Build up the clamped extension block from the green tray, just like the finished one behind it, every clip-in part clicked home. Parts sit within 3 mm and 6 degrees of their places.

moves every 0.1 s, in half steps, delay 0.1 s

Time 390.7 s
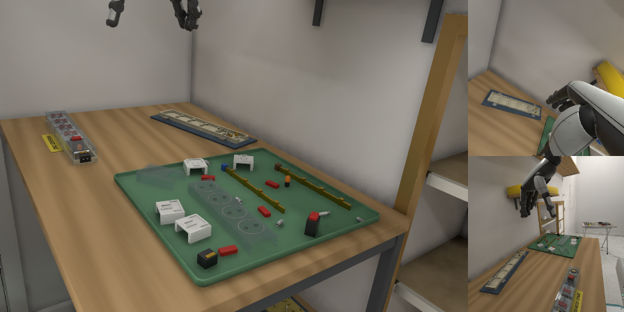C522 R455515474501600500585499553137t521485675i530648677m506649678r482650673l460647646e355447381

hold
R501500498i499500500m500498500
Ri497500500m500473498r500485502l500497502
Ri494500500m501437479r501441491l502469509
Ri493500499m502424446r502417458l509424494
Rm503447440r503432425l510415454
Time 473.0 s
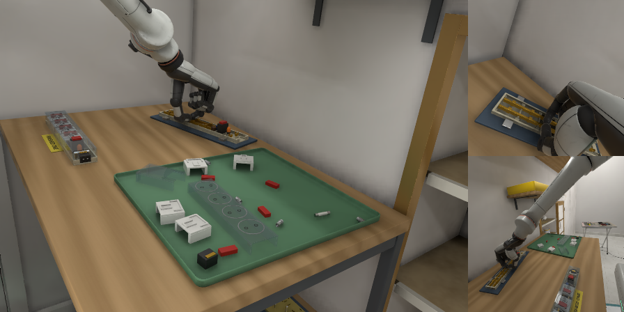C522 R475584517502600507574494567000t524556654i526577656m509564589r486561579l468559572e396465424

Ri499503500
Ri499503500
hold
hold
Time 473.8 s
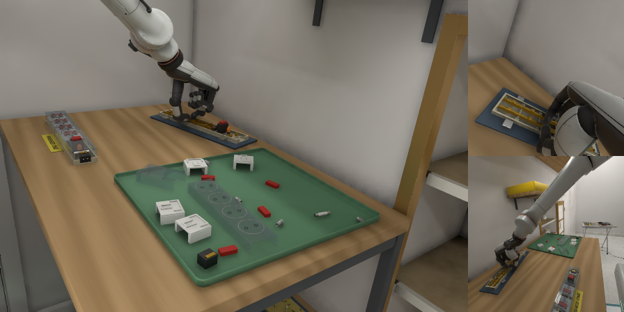C522 R475584517502600507574494567000t524553654i526581656m509564589r486561579l468559572e396465424

R501478498i500501501m500500501r500500501l500500501
R498474499i500499500m500499507r500499502l500499502
R498472499m500497510r500497509l501497507
R498482499m500499510r500498506l501498504
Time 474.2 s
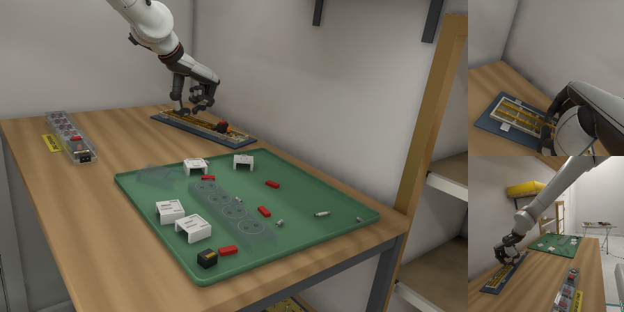C522 R475579517502600507574494567000t524553654i526582657m509562596r486559583l468557575e394463422

R499492497t500499500m500501505l501498507
Rm500501505r500498505l501499506
hold
R499496497t501498500i500502499
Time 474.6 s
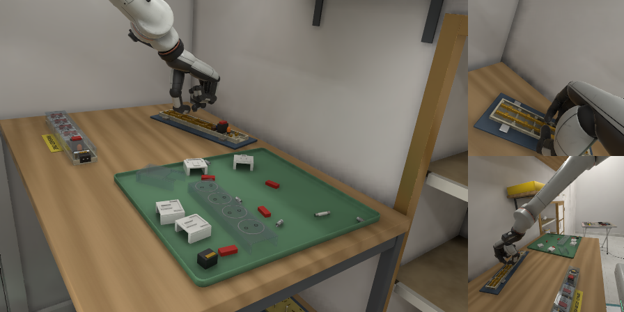C522 R475578517502600507574494567000t524552654i526582657m509562603r486556591l469555583e394463422

R503494490t500492500i499507499m500500502r500500503l501500501
R511492481500502500500t500487501i498512500r500501502
R523492460498504499500i499510500r500501502
R536492438497506501500t500494500
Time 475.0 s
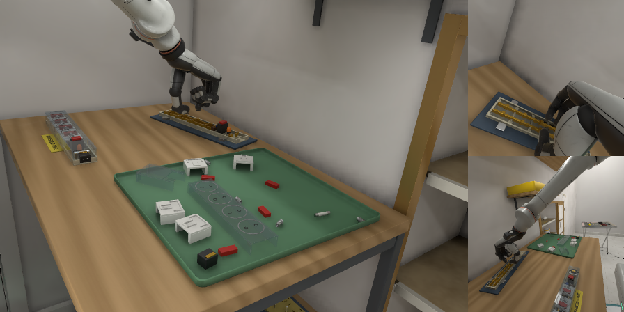C522 R478577513502600506575494566015t524541655i524593657m509562605r486557593l470555584e394462420

R548492417499506502500
R560494401499508502500
R564496394498510499500
R564498394497510501500
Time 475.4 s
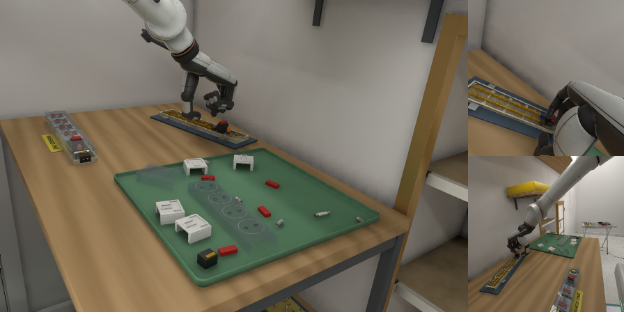C522 R490576493502600505579495561018t524539655i524594656m509562605r486557594l470555584e395461413

R564498394497508501500
R565498392497508501500
R565498392497510501500
R565498392496510500500
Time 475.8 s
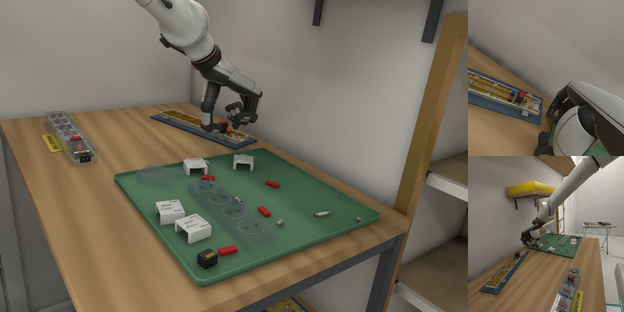C522 R504576470501600505583497556018t524539655i524594656m509562605r486557594l470555584e399461407

R566498390496510500500
R566498390498510499500
R564498394498510499500
R564498394496510500500
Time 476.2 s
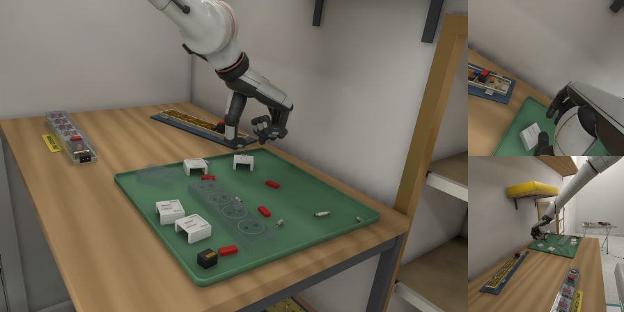C522 R519576447501600503587498550018t524539655i524594656m509562605r486557594l470555584e405463402

R564498394496508500500
R565498392496508500500
R564498394498510499500
R564498394498510499500
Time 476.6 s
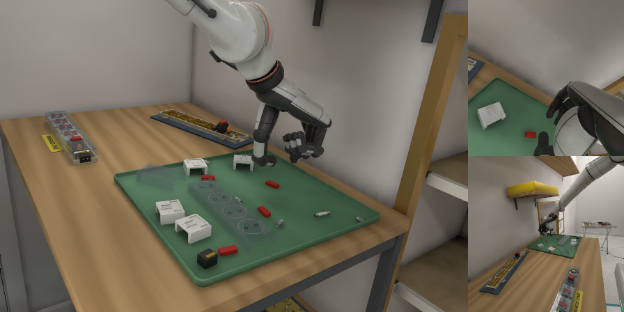C522 R533576424500600502590499545018t524539655i524594656m509562605r486557594l470555584e414467396

R561500399497510498500
R556504408497508498500
R543512426498508499500
R531516446498506499500
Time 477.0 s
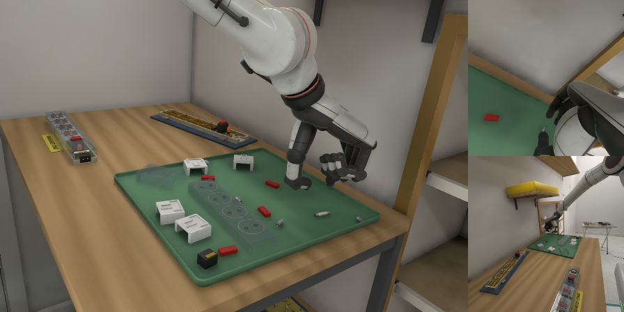C522 R546577404499600501592500539018t524539655i524594656m509562605r486557594l470555584e423473390

R516516472
R504512489
R498508499
hold
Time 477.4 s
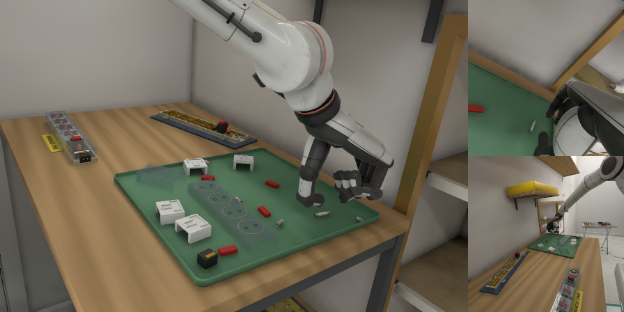C522 R548580400500600500593500538018t524539655i524594656m509562605r486557594l470555584e425476389

hold
hold
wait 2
R497496501
R496496502
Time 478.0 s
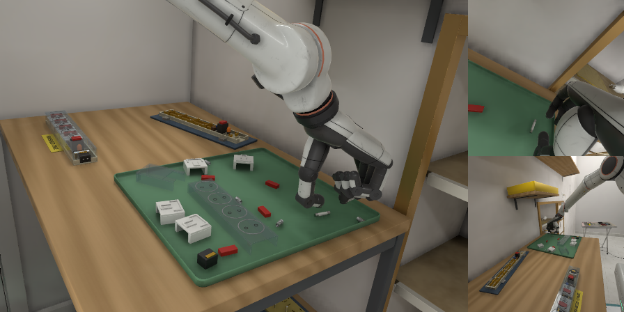C522 R548580400500600500593500538018t524539655i524594656m509562605r486557594l470555584e425475389

hold
hold
hold
R495506509
R491514516
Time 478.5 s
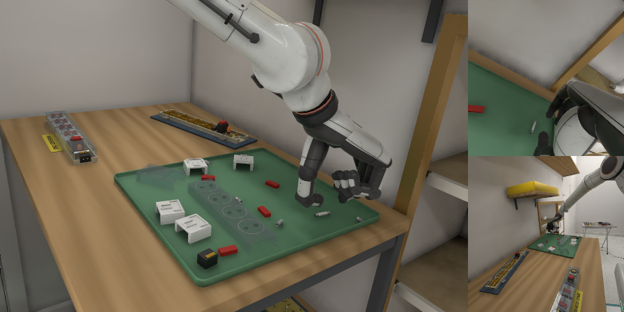C522 R548581401500600500593500538018t524539655i524594656m509562605r486557594l470555584e425475389

R490520517
R493520512
R496526507
R499526502
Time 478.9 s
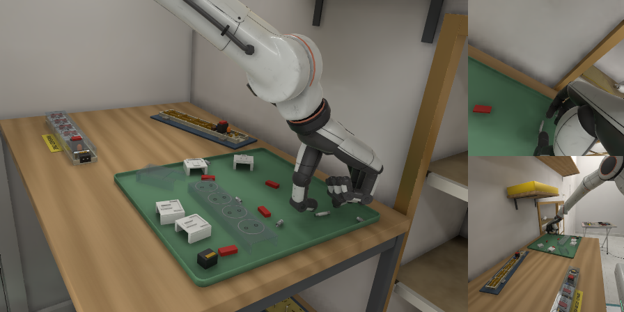C522 R547586404500600500593500538018t524539655i524594656m509562605r486557594l470555584e426476390

R497518501
R498508499500500500500
hold
hold
Ri499500501
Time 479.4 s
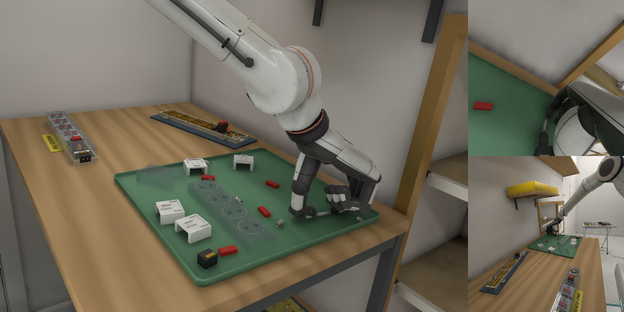C522 R547588404500600500593500538018t524539655i524593656m509562605r486557594l470555584e427477390

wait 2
R496496500i499501502
R496492500
hold
R498496499
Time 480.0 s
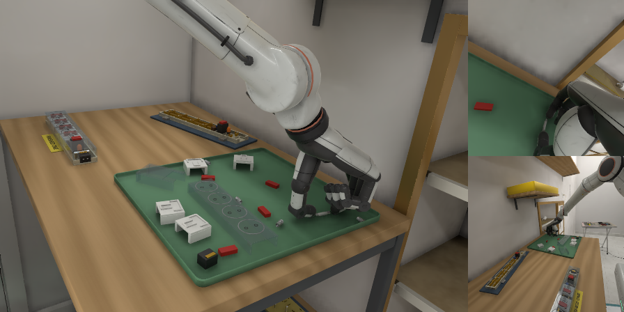C522 R547588404500600500593500538018t524539655i524595658m509562605r486557594l470555584e427477390

Ri500499499
hold
Rt501503500i501496499
Rt501505500i501494500
Rt500504500
Rt500503500i501495500
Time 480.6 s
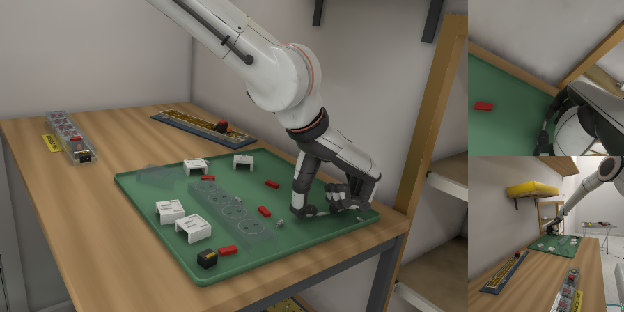C522 R547588404500600500593500538013t525542655i525590657m509562605r486557594l470555584e427477390

Rt500499499i500498499
Rt500503498i500494497m500500497r500501497l500501498
Rt501508496i501492495m500499495r500500496l501500496
Rt501510496i502491496r500500496l501501496
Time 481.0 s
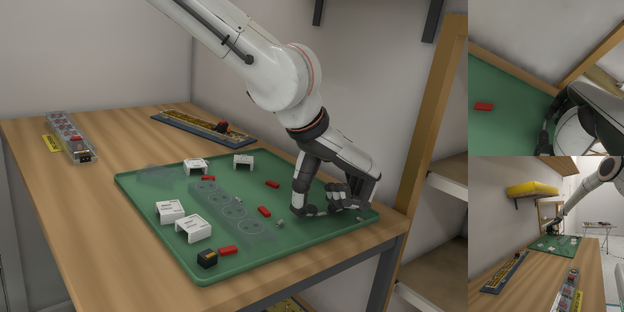C522 R547588404500600500593500538012t524541655i525588656m509562603r486557592l470556583e427477390

Rt501512496i502490496m500500495r500500496l501501496
R498494499m500500495r500500496l501501496
R498490499m500500496r500501496
R499484502m500500496r500501496l500501497
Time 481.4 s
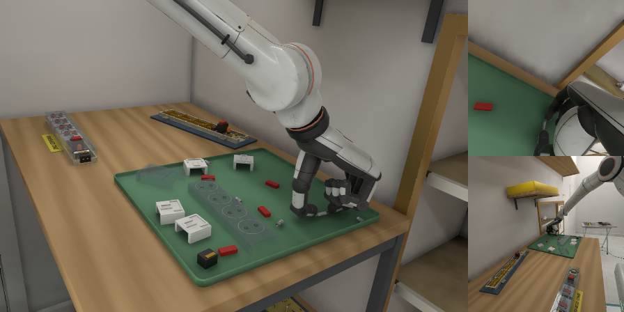C522 R547587404500600500593500538012t524542655i525588657m509561596r486557586l470557577e426476390

R499478502m500500496r499501496l500501497
R497472501
R498468499m500501497r499501497l500501497
R498466499
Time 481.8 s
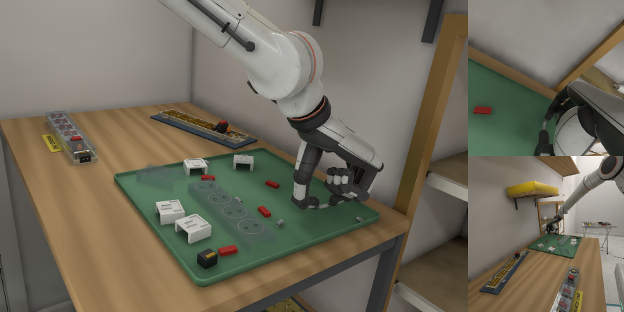C522 R547582404500600500593500538012t524542655i525588657m509562592r486558582l470558574e425475390

R500468500m500502498r500502498l500501498
R497480501
hold
Rt502511495m500500499r499502499
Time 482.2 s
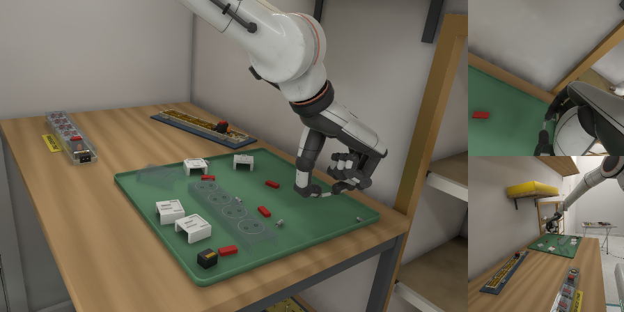C522 R547578404500600500593500538013t524542655i525588657m509564590r486560580l469559572e423474390

hold
R497498501
R494498510500498500500
R489498523
